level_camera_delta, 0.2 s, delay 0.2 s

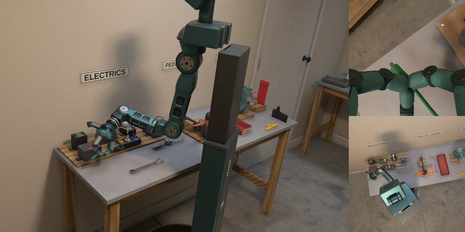R -288 885 1459, -33 84 -43, 33 53 78, 1, tips 0 -6 134, 9 5 137, -9 5 137. Base. Camera 1773, 4 41 91, 100 -9 0

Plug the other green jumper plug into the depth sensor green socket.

R463444563530495505499t500500501i493496495m508495494
